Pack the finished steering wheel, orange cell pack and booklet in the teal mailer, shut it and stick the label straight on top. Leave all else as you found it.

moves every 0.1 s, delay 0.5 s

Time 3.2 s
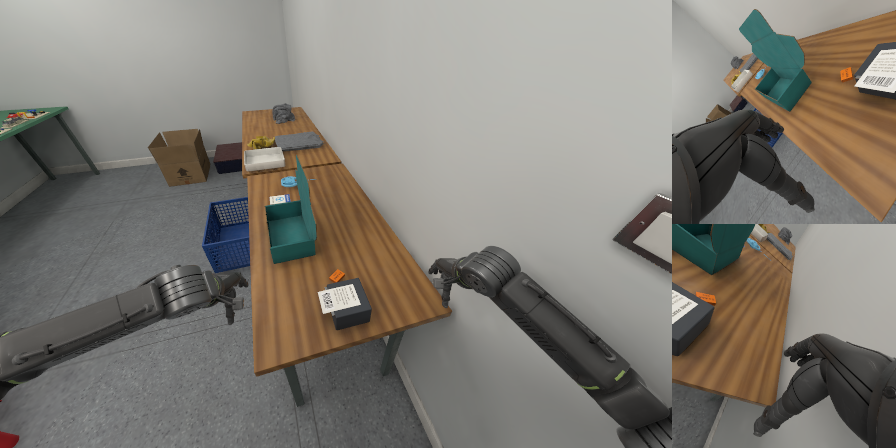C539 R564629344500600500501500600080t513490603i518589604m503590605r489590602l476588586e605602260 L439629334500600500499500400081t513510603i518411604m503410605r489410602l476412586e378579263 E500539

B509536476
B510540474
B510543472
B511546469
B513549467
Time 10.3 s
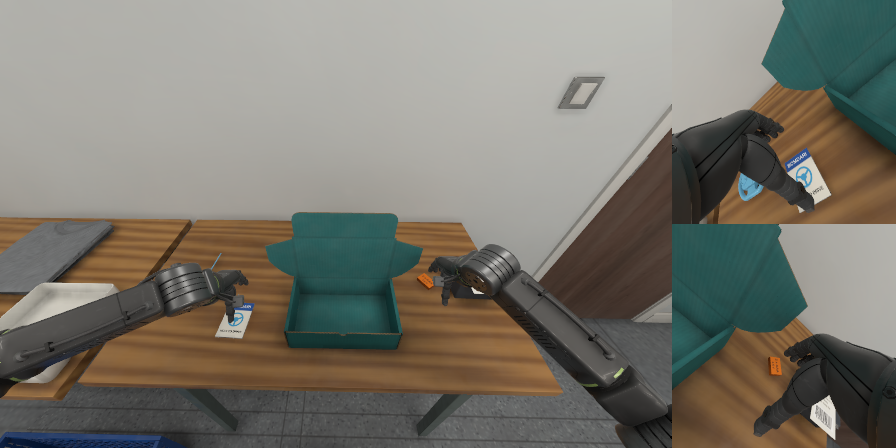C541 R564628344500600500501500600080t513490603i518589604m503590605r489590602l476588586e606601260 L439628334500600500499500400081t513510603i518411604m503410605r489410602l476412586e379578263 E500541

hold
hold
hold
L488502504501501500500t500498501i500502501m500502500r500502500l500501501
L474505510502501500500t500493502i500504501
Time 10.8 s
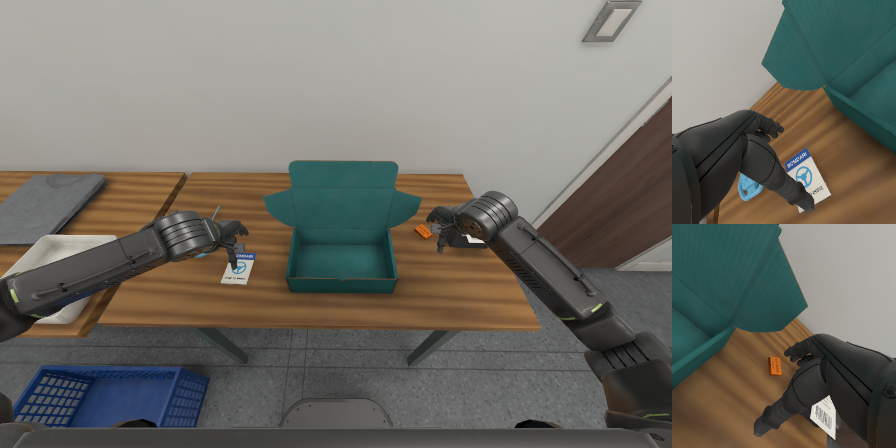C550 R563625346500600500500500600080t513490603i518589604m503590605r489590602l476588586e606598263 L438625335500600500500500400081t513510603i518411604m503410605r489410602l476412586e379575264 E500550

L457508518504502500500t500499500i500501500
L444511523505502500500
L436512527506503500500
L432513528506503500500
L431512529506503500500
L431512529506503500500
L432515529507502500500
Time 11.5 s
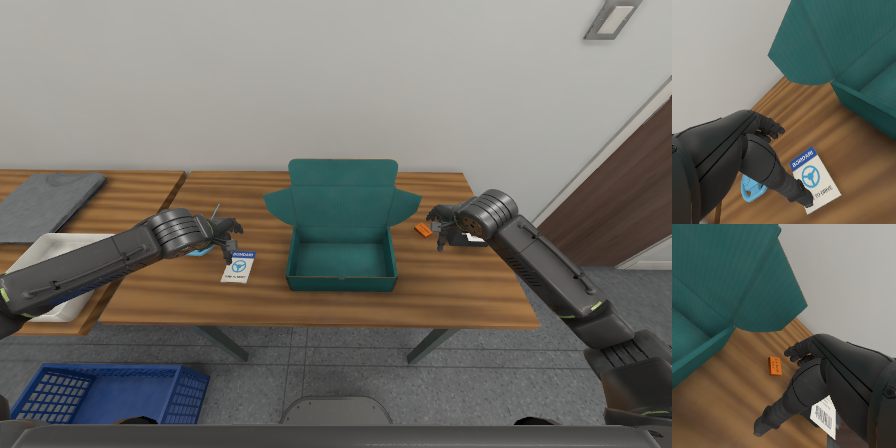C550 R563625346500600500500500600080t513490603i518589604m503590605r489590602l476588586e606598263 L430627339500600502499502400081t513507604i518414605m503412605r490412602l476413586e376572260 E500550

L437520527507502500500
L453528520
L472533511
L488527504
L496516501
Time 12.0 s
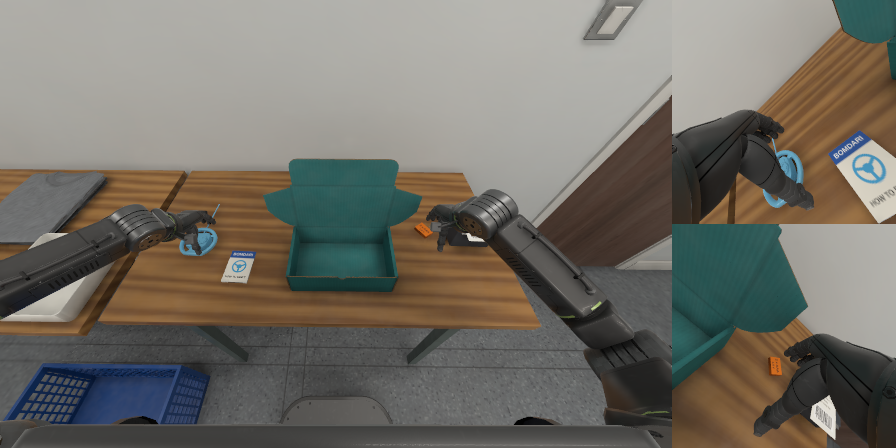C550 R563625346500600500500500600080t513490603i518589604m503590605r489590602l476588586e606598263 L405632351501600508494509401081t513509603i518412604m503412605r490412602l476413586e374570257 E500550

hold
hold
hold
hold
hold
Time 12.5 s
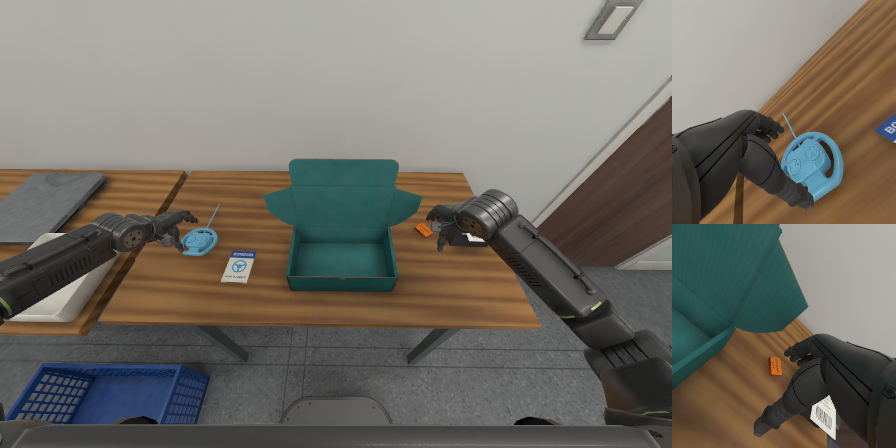C550 R563625346500600500500500600080t513490603i518589604m503590605r489590602l476588586e606598263 L390642357501599514493514401081t513509603i518412604m503412605r490412602l476413586e377574260 E500550

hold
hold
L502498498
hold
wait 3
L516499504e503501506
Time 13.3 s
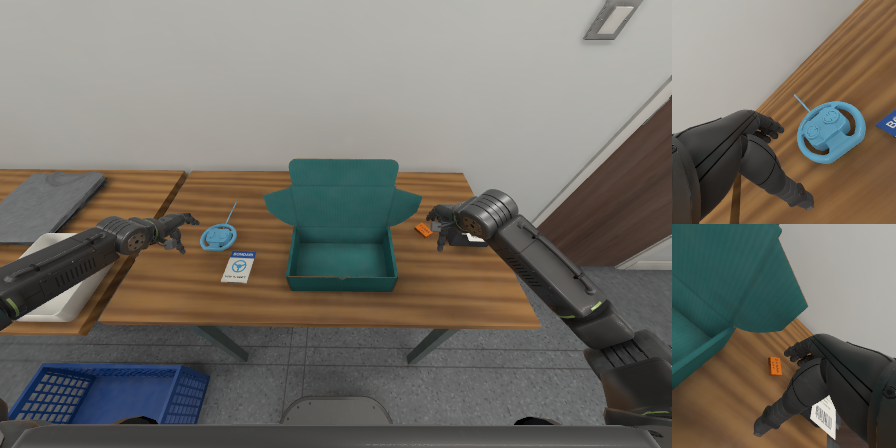C550 R563625346500600500500500600080t513490603i518589604m503590605r489590602l476588586e606598263 L390643357501599514493514401081t513509603i518412604m503412605r490412602l476413586e377574260 E500550

L532499508
L545499512
L548499513
L537498510
hold
hold
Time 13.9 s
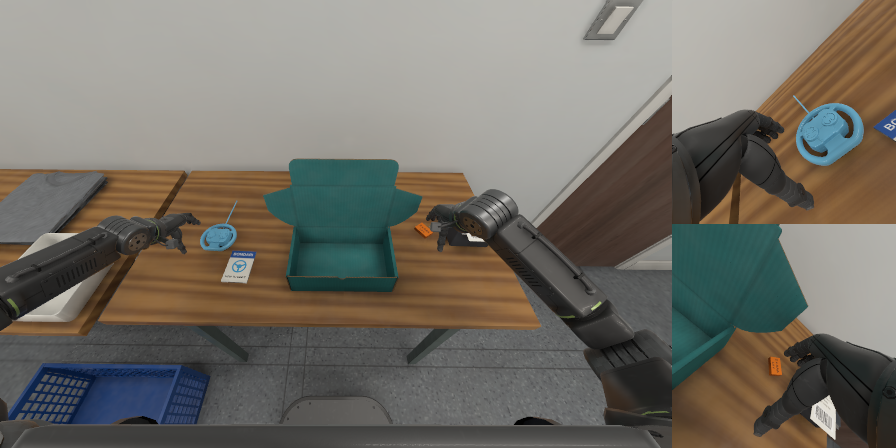C550 R563625346500600500500500600080t513490603i518589604m503590605r489590602l476588586e606598263 L393643358501599514493514401081t513509603i518412604m503412605r490412602l476413586e378575261 E500550

hold
hold
hold
L501509499
L500517499
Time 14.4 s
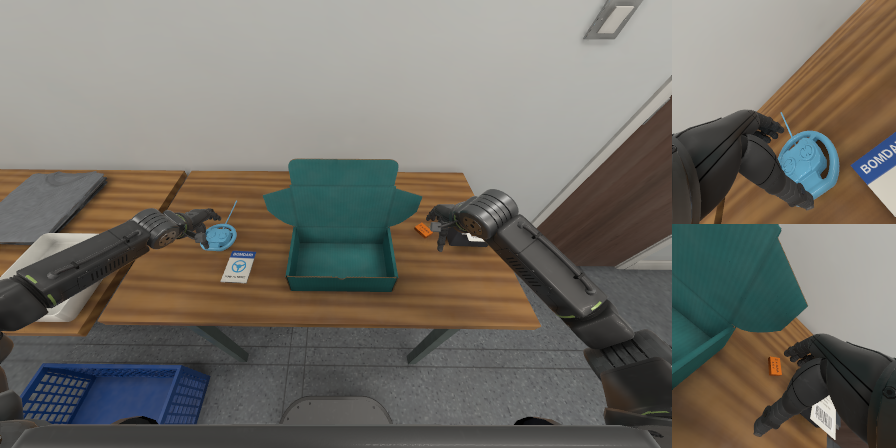C550 R563625346500600500500500600080t513490603i518589604m503590605r489590602l476588586e606598263 L406643362501599514493514401081t513509603i518412604m503412605r490412602l476413586e380578265 E500550

L500522498
L500522498
L500519498
L501516499
L500510499
hold
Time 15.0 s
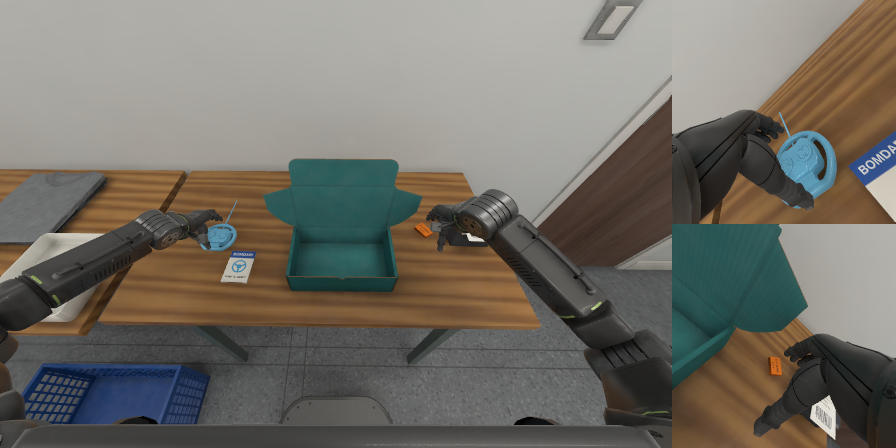C550 R563625346500600500500500600080t513490603i518589604m503590605r489590602l476588586e606598263 L406646362501599514493514401081t513509603i518412604m503412605r490412602l476413586e382580266 E500550

hold
L501500499
hold
hold
Lt500491501i500508501m500505500r500505500l500502501
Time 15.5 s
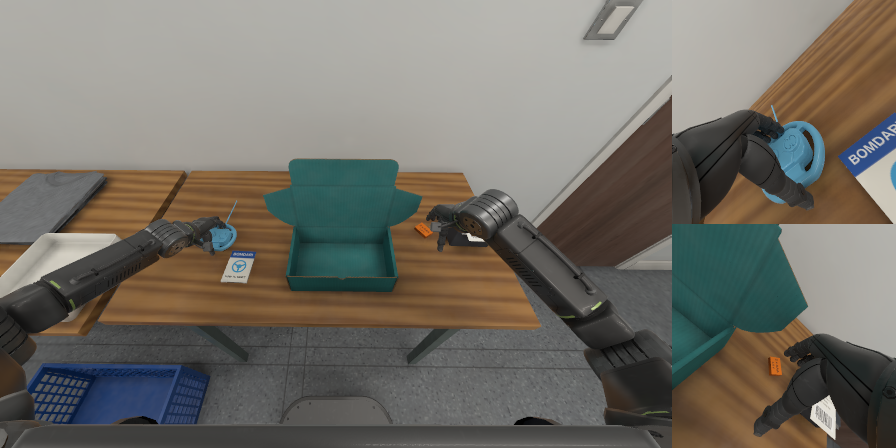C550 R563625346500600500500500600080t513490603i518589604m503590605r489590602l476588586e606598263 L406653362501599514493514401081t513509603i518412604m503412605r490412602l476413586e383583266 E500550

hold
Li500507501m500505500r500505500l500502501
Lt500499500i500500501m500505500r500499500
Lt500493501i500504501m500501500r500501500l500502501
Lt500482501i500511501m500503500r500503501l500506503
Lt500471500i500517501m500506500
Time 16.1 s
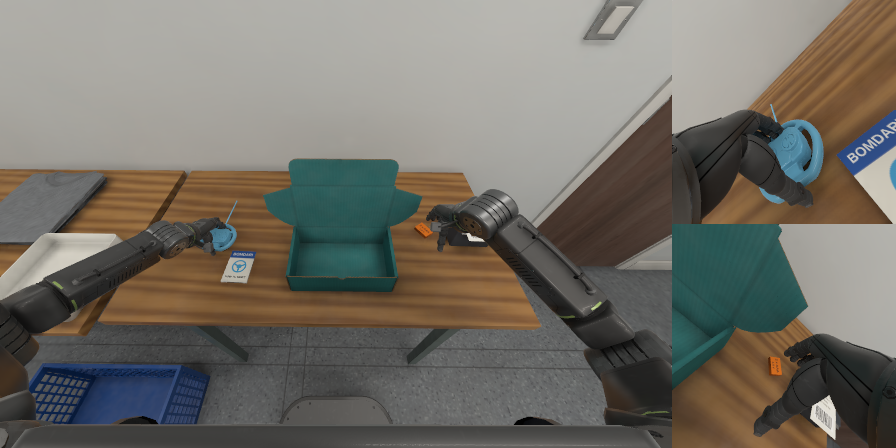C550 R563625346500600500500500600080t513490603i518589604m503590605r489590602l476588586e606598263 L406653362501599514493514401076t513505604i518417605m503416605r490415602l476415587e383583267 E500550

Lt501467499i500517501m500508500r500504501
L500498499i499518501m500509500l501503501
L500495499
L500492499
L501489499i500518501
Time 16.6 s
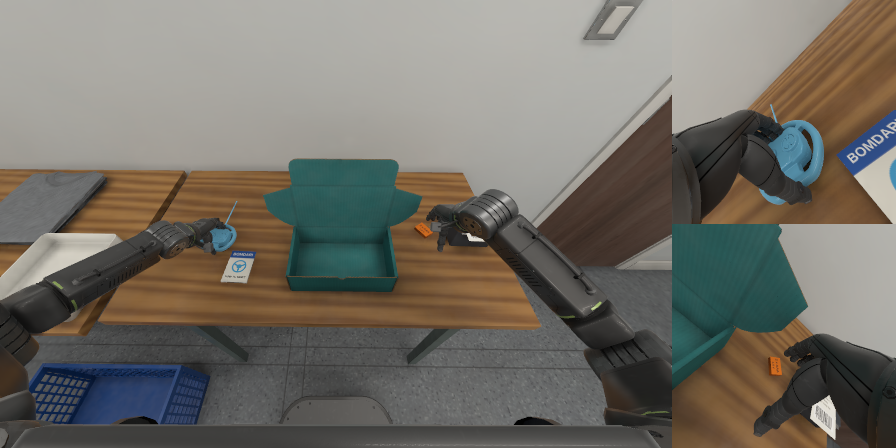C550 R563625346500600500500500600080t513490603i518589604m503590605r489590602l476588586e606598263 L406653362501599514493514401073t513503604i518418605m503417605r490416602l476420590e383583267 E500550

L501482498
L501470496
L504465490500505500500
L508469482500512500500
L511476474500519500500
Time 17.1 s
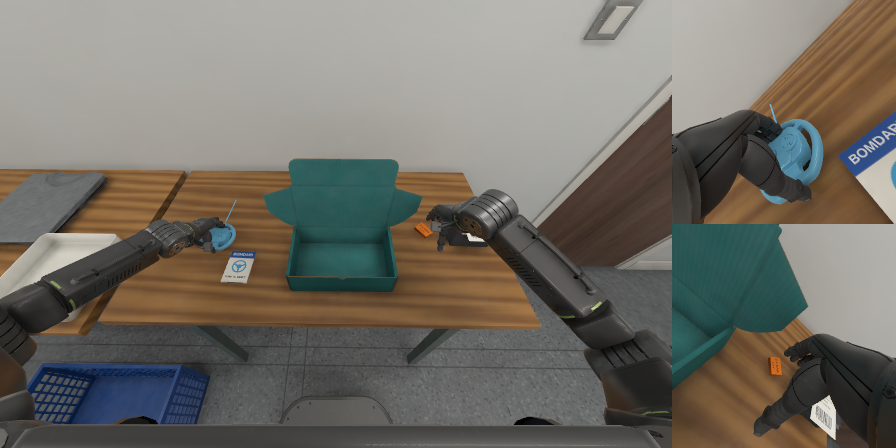C550 R563625346500600500500500600080t513490603i518589604m503590605r489590602l476588586e606598263 L406652362501599514493514401073t513503604i517418605m503418605r489416602l477423591e383583266 E500550

L514483468500523500500
L515486464500525500500t499468498
L516488463500526500500
L517489462500527499500
L517488463500527499500
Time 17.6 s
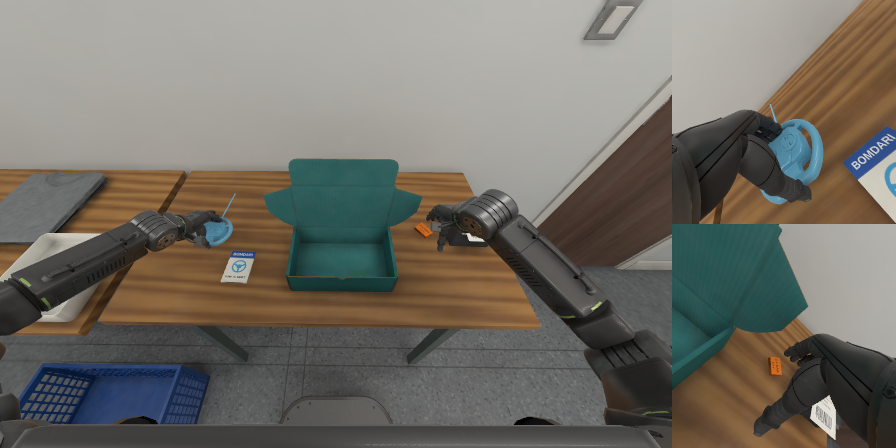C550 R563625346500600500500500600080t513490603i518589604m503590605r489590602l476588586e606598263 L408641358502599514483514402073t513503604i517418605m503418605r489416602l477423591e378576262 E500550

L517488462500527499500
L517488463500526499500
L517488462500526499500
L517488463500527499500
L518489464500527500500
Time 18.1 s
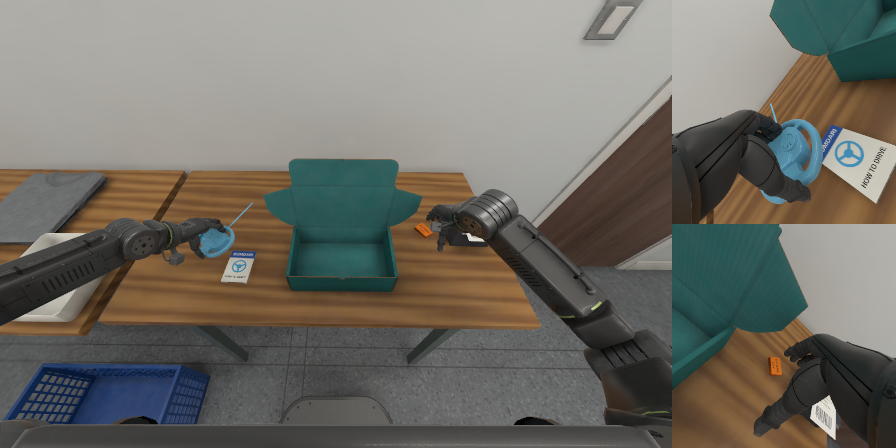C550 R563625346500600500500500600080t513490603i518589604m503590605r489590602l476588586e606598263 L414637344506599512452514414073t512503604i517418605m503417605r489416602l477423591e374568255 E500550

L518489466500527500500
L520489469500527500500
L522489474500527499500t501469498
L529487480500523499500
L542485486500517499500
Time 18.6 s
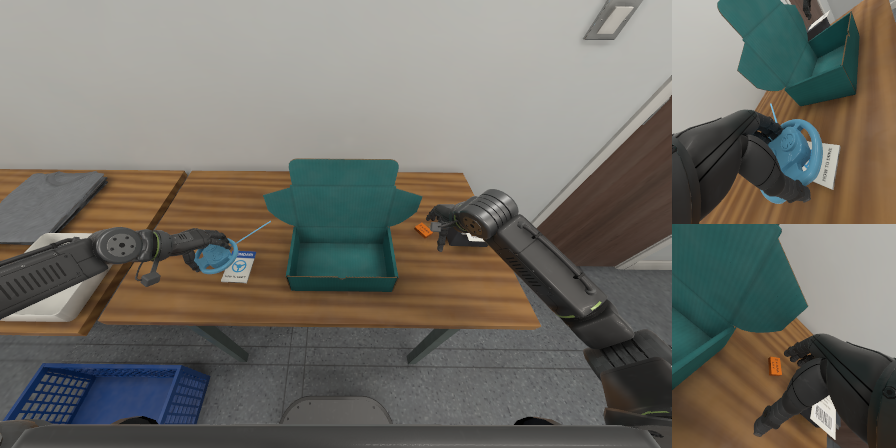C550 R563625346500600500500500600080t513490603i518589604m503590605r489590602l476588586e606598263 L420632330510599509425514435073t512503604i517418605m503417605r489415602l477423591e371563249 E500550

L553484496500511500500e507511523
L562483507
L567483517
L569483523
L569483525
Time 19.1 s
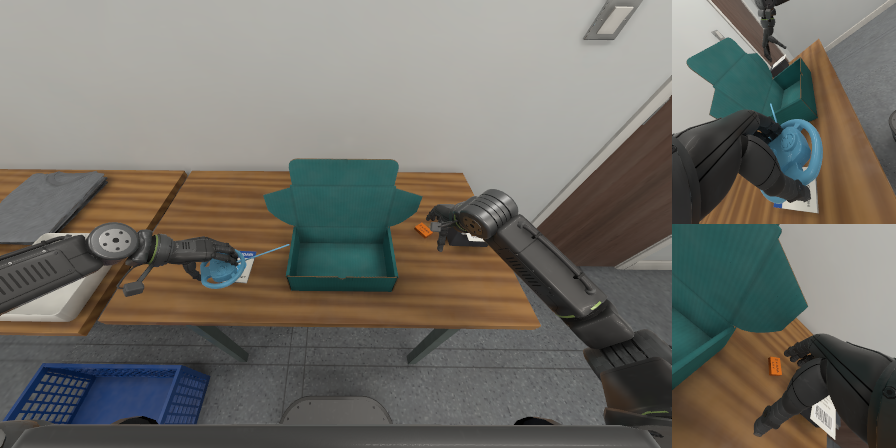C550 R563625346500600500500500600080t513490603i518589604m503590605r489590602l476588586e606598263 L430628320513599506408514463072t513502604i517417605m503417605r489415602l477423591e371563249 E500550

L569483526
L569483526
L570483526
L567490525e545512551
L562502523
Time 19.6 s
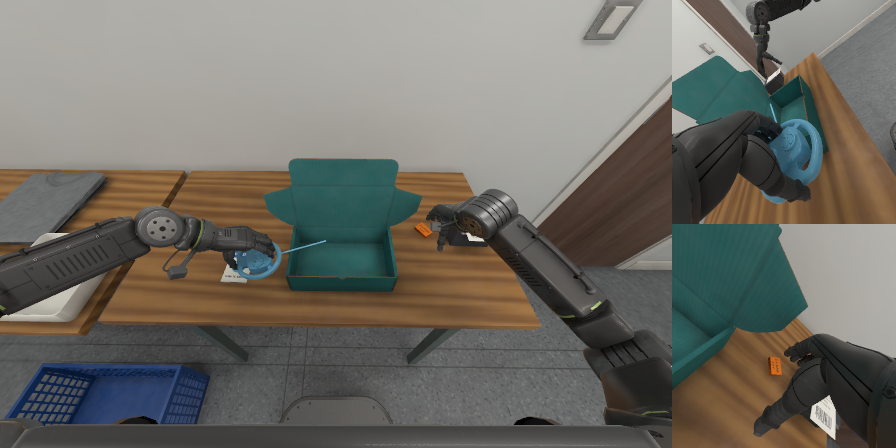C550 R563625346500600500500500600080t513490603i518589604m503590605r489590602l476588586e606598263 L455622326513599504406513468072t513502604i517417605m503417605r489415602l477423591e378571265 E500550

L549517518
L531530510
L514531504
L504523500
hold
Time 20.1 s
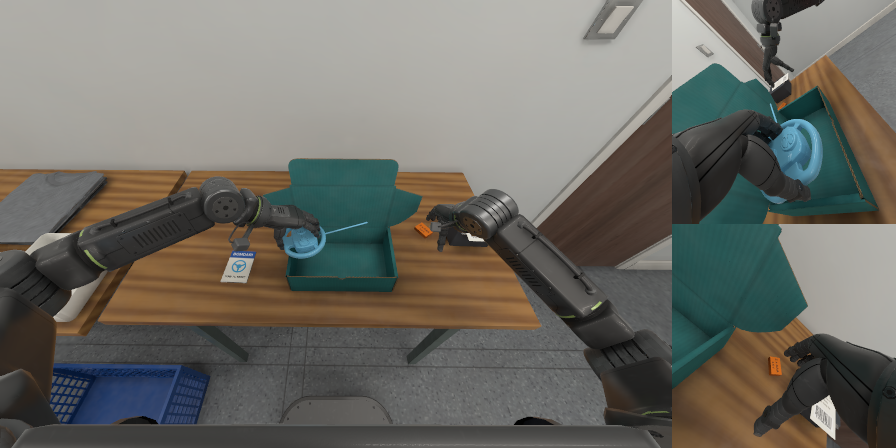C550 R563625346500600500500500600080t513490603i518589604m503590605r489590602l476588586e606598263 L481617337513599504406513467072t513502604i517417605m503417605r489415602l477423591e393577285 E500550

hold
hold
hold
hold
hold
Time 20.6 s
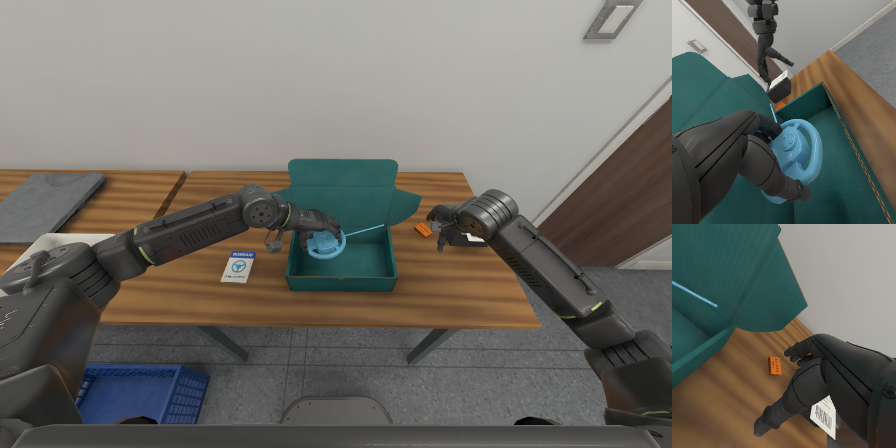C550 R563625346500600500500500600080t513490603i518589604m503590605r489590602l476588586e606598263 L489627339513599505406514467072t513502604i517417605m503417605r489415602l477423591e400582289 E500550

hold
L499499499
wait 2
L499508499
L499517500
L499530500
L499539499
L499546499500499500500
L499547499
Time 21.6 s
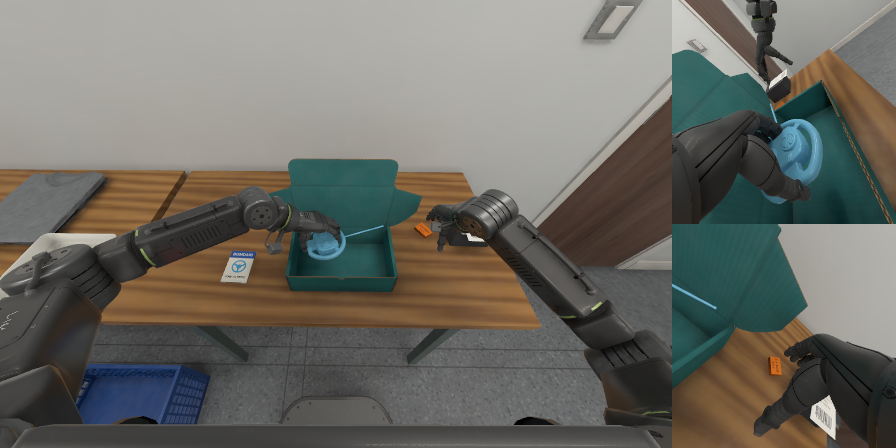C550 R563625346500600500500500600080t513490603i518589604m503590605r489590602l476588586e606598263 L489627340513599505407514467072t513502604i517417605m503417605r489415602l477423591e400583289 E500550

L500541499
L500532499
L500523498
L500515498
hold
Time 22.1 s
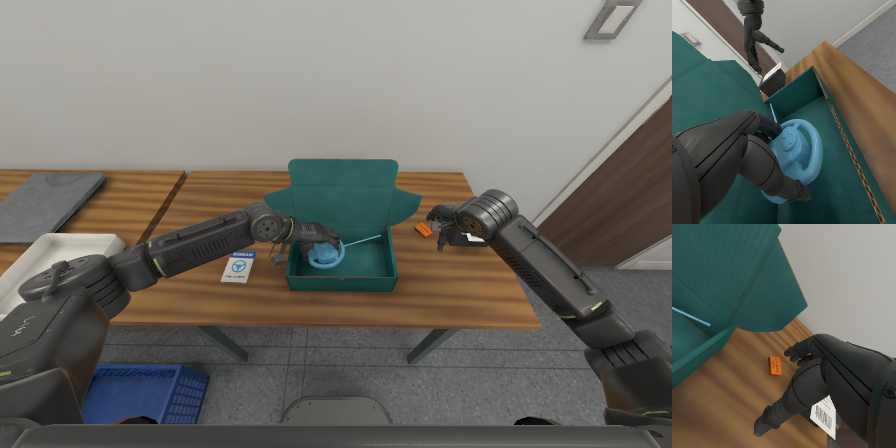C550 R563625346500600500500500600080t513490603i518589604m503590605r489590602l476588586e606598263 L488642340513599504407514467072t513502604i517417605m503417605r489415602l477423591e403589287 E500550

hold
hold
hold
hold
Rt500505501i500495501m500495500r500495500l500497502 Lt500485501i500509501m500505500r500502500
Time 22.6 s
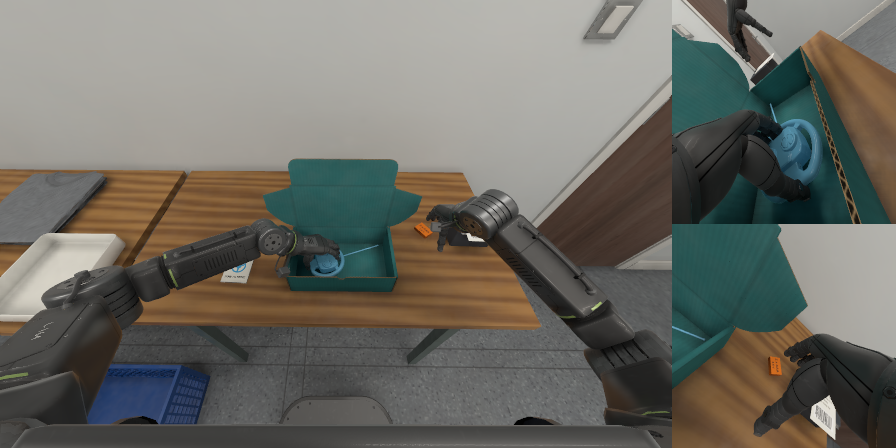C550 R563625346500600500500500600080t513490603i518589604m503590605r489590602l476588586e606598263 L488652340513599505407514467072t513502604i517417605m503417605r489415602l477423591e405593286 E500550

Lt501500500i500501500m500501500r500500501
Ri500494501m500495500r500495500l500497502 Lt500501500i500499500m500499500r500499500l500499500
Rt500505500i500495500m500495500r500495500l500496502 Lt500501500i500498500m500498500r500498500l500498499
Rt500505501i500498500m500499500 Lt499501500i500498500m500497500r500497500l500497499
Rt500521501i500491501m500495500 Lt499502500i500498500m500497500r500497500l500497499
Rt500505501i500498500m500498500 Lt500504500i500497500m500496500r500497500l500493497
Rt501517500i500491501m500494500 Lt500503500i500498500m500498500r500499500l500493496
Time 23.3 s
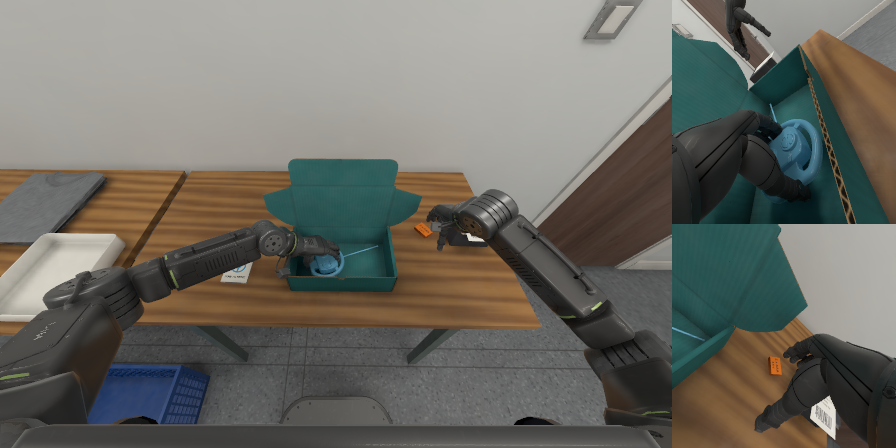C550 R563625346500600500500500600078t513494604i518584605m503585605r490585602l476585587e606598263 L488652340513599505407514467075t513504604i517416604m503417605r489415603l477423591e405593286 E500550

Rt500490499i500504499m499500500 Lr500501500l499494497
Rm500501500 Li500501500m500501500
R501502504500497500500 L499493499l499498499e499494504
R503506512500491500500t500495499e502494506 L499480499
R506512524500484500500e500492512 L497464500
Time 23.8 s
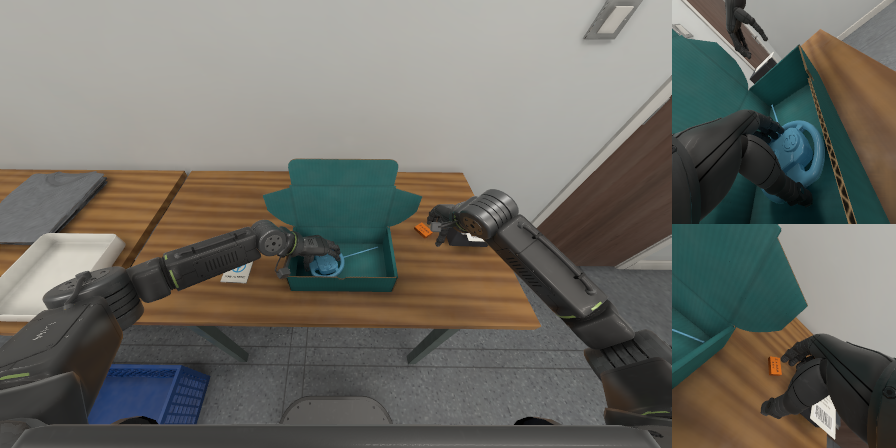C550 R563625346500600500500500600058t513507606i518576606m503580605r490581602l476582589e606598263 L488652340513599505407514467081t513508604i517412604m503412605r489410602l477417589e405593286 E500550

R509518535500477500500 L492449500
R511522543501472500500 L480446500500494500500
R511524547501469500500 L463453500500485500500
R511526547502469500500 L447465500500477500500
R510529545502471500500 L436475500500473500500
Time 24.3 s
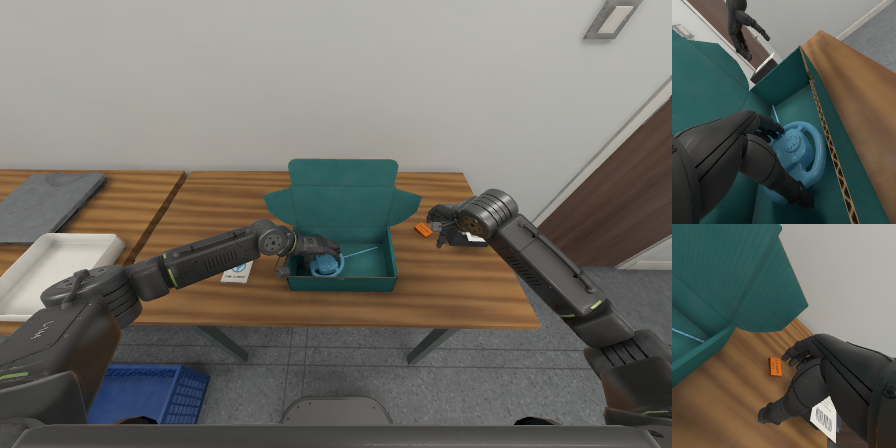C550 R564626348500600499495501600069t513499605i518580605m503580605r490581602l476582589e606597264 L488649340513599505407514467081t513509604i517412604m503412605r489412603l476413586e404590287 E500550

R508533536502477500500 L431482500500472500500
R505536523502485500500 L429485500499471500500
R502532511 L429486501500471500500
R501521503501497500500 L429486501500471500500
L429486501500471500500
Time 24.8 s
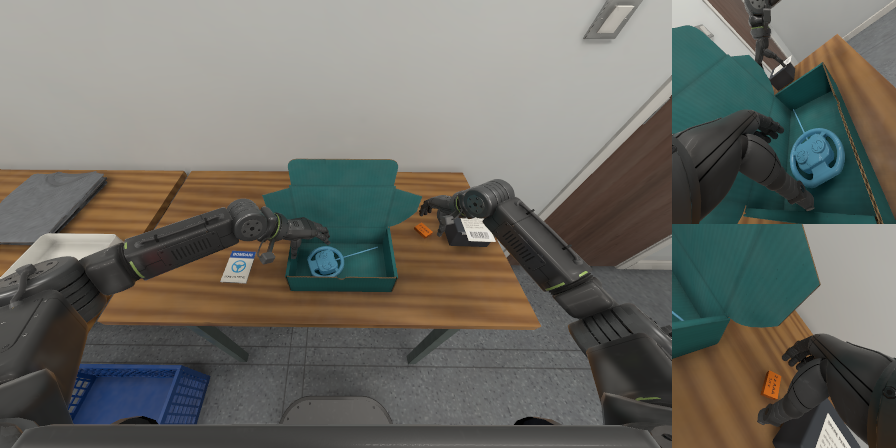C550 R568635365500600499459501591069t513498605i518580605m503580605r490581602l476582589e600595275 L477632340512599507413514452081t513509604i517412604m503412605r489412602l476413586e391582280 E500550

L429486501500471500500
R500501499 L429486501500471500500
L429486501500471501500
L433488501500473501500
L441489501500476501500
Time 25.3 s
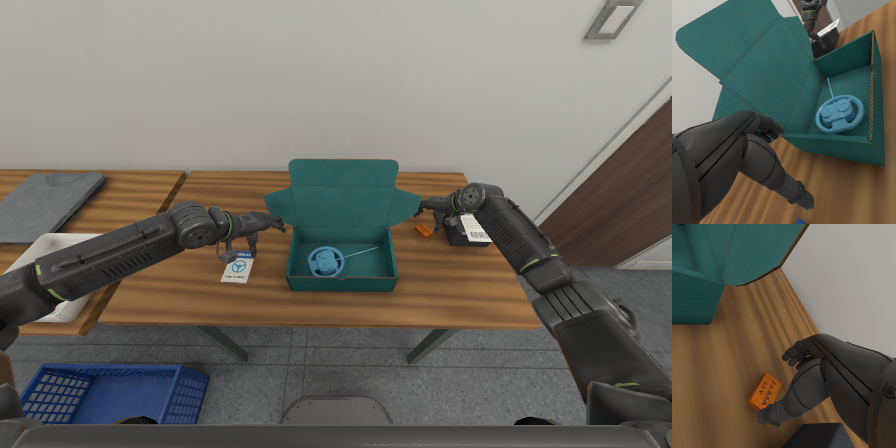C550 R570647373500600500444500583069t513498605i518580605m503580605r490581602l476582589e593596281 L449626341509599511438514423081t513509604i517412604m503412605r489412602l476413586e378574264 E500550

L456492500500482500500
L474494500
hold
hold
hold
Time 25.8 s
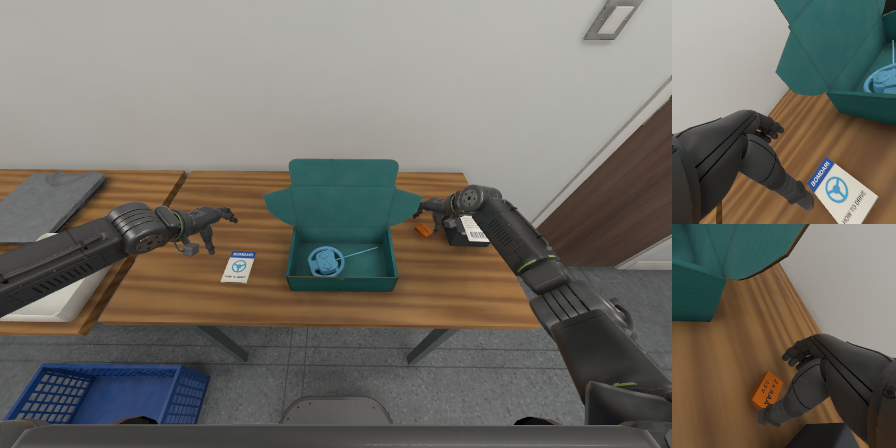C550 R570647373500600500444500583069t513498605i518580605m503580605r490581602l476582589e593596282 L422621342504599513471514405081t513509604i517412604m503412605r489412602l476413586e372564252 E500550

hold
hold
hold
hold
R501499498
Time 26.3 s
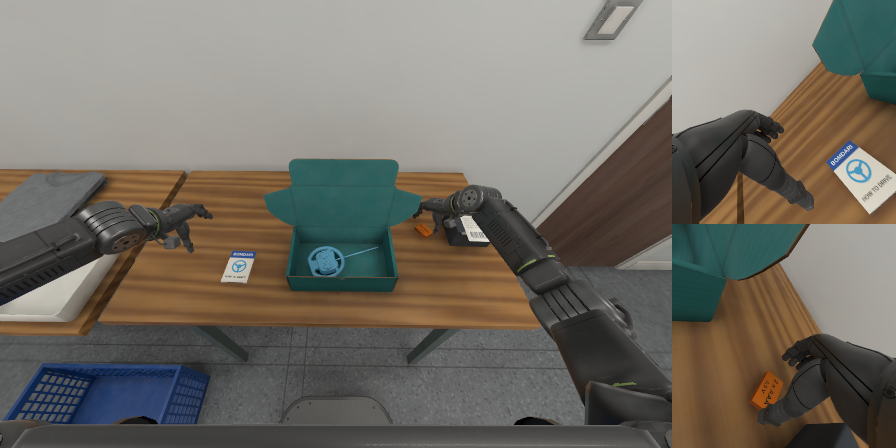C550 R570647373500600500444500583069t513498605i518580605m503580605r490581602l476582589e593596282 L413619342503599514483514402081t513509604i517412604m503412605r489412602l476413586e371562250 E500550

L502499499
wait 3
R500499499 L500500499
hold
R500503498
R500511498500501500500
R501518498
R501520498
R500519498
R500516498
R500512499
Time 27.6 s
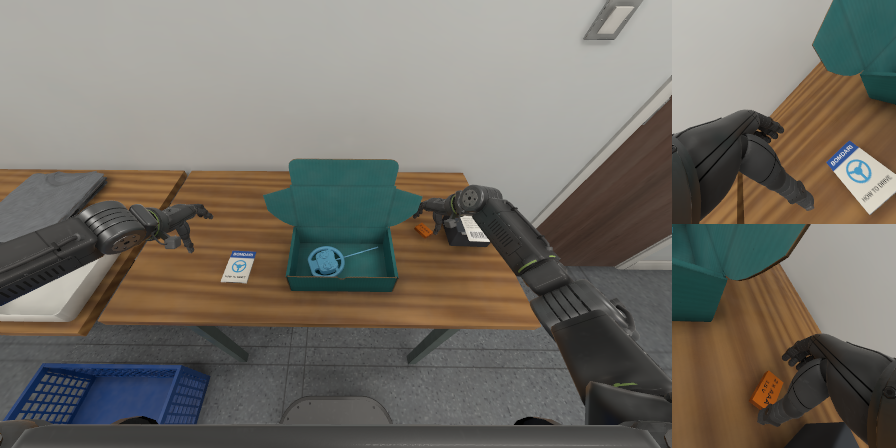C550 R570648373500600500444500583069t513498605i518580605m503580605r490581602l476582589e593596281 L413619342503599514483514402081t513509604i517412604m503412605r489412602l476413586e371562250 E500550

hold
R500503499
hold
hold
hold
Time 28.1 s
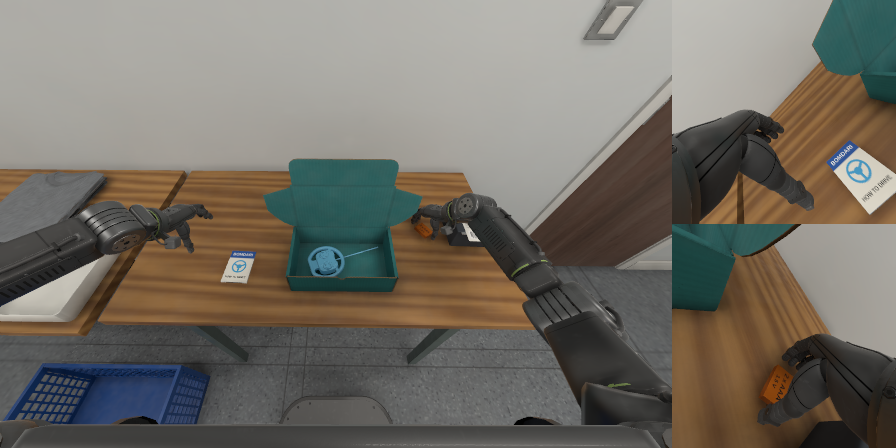C550 R570655372500600500445500583069t513498605i518580605m503580605r490581602l476582589e591599281 L413619342503599514483514402081t513509604i517412604m503412605r489412602l476413586e371562250 E500550

Rt500505500i500494500m500495500r500495500l500498501
hold
Ri500494500m500495500r500495500l500498501
Rt500504500i500494500m500495500r500495500l501496502
Rt500504500i500494500m500495500r500495500l501496502
Rt500504500i500495500m500495500r500495500l500496501
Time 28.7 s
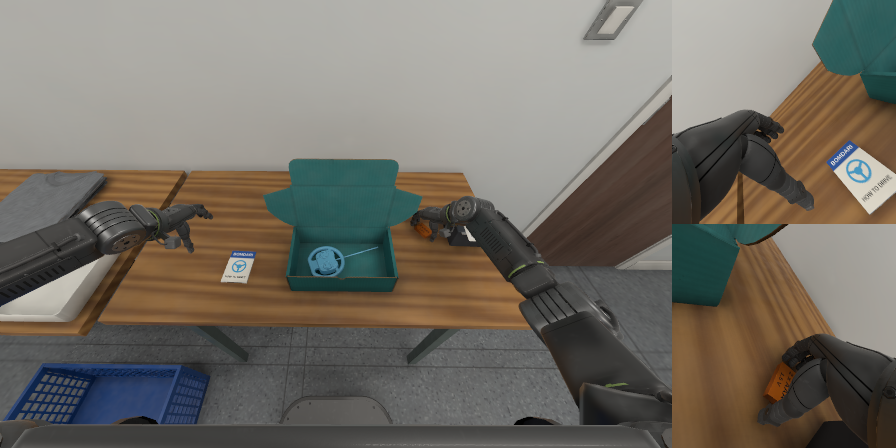C550 R570656372500600500445500583067t513500605i518579605m503579605r490580602l476581589e590599282 L413619342503599514483514402081t513509604i517412604m503412605r489412602l476413586e371562250 E500550

Rt500504500i500495500m500495500r500495500l500496501
Rt500504500i500495500m500495500r500495500l500496500
Rt500499500i500499500m500495500r500495500l500498499
Ri500501500m500498500r500495500
Rt500509500i500496500r500499500l499495499
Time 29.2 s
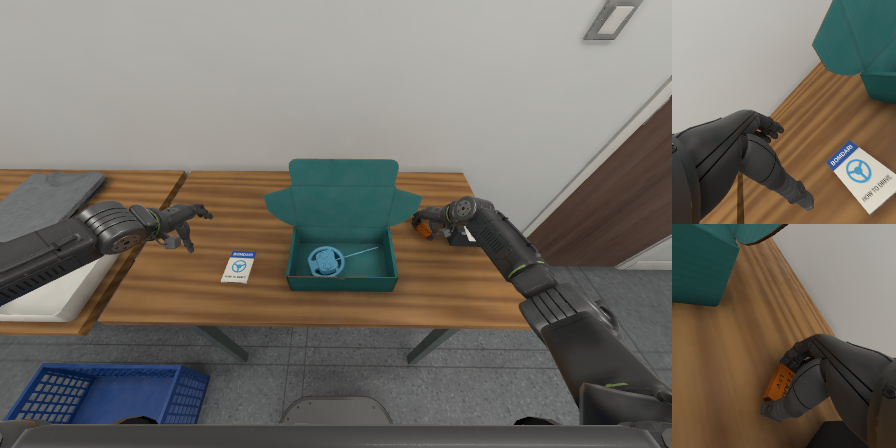C550 R570656372500600500445500583051t513506605i518569605m503571605r490571602l477575592e590599282 L413619342503599514483514402081t513509604i517412604m503412605r489412602l476413586e371562250 E500550

Rt501520498i500491499m500498499r500499500l499494499
Rt501525496i500488498m500495498r500496499
Rm500493498l500498500
R500498499t500523496i499486498m500491499l500498500
R500496499m500492499
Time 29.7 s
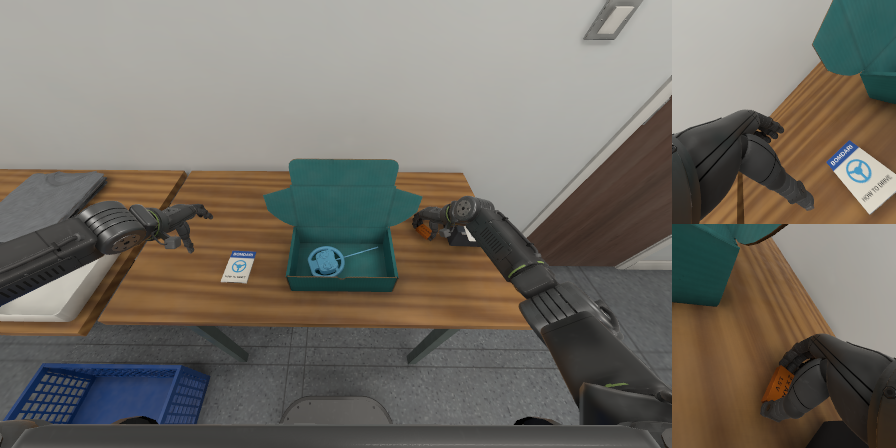C550 R570656372500600500445500583048t513506605i518567605m503567605r490566602l477569592e590599282 L413619342503599514483514402081t513509604i517412604m503412605r489412602l476413586e371562250 E500550

R501493499i500486498
R501490499t500524496
R501482498
R500471497
R503465485500501500500
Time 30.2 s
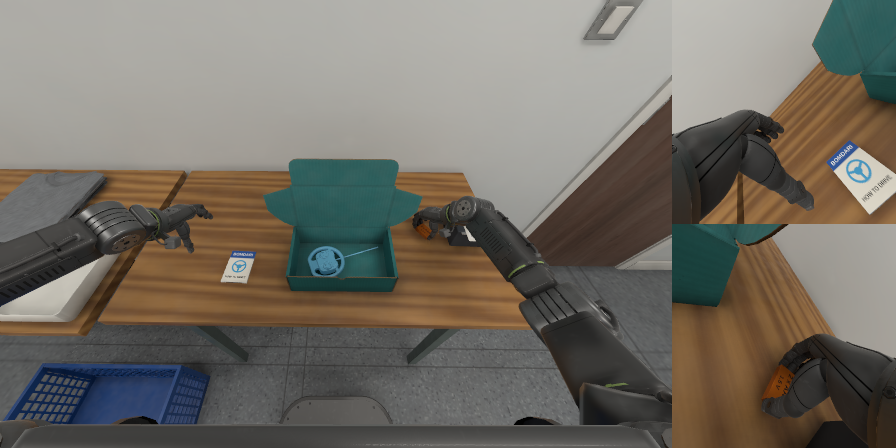C550 R570656372500600500445500583045t514509605i517566605m503566605r489566602l477562592e590599281 L413619342503599514483514402081t513509604i517412604m503412605r489412602l476413586e371562250 E500550

R506466466
R510472447
R511478434500501501500
R512481428500501501500
R511483426499501501500e546472441
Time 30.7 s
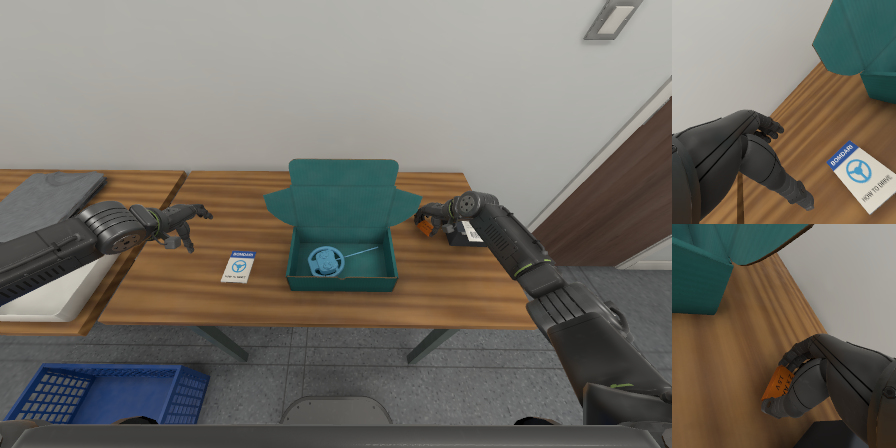C550 R570649372500600500445500584045t514508605i518566605m503566605r489566602l477562591e594597280 L413619342503599514483514402081t513509604i517412604m503412605r489412602l476413586e371562250 E500550

R501483429499501500500t499524496
R486481435
R466481449499501501500
R449482469499501501500
R437484487499502501500
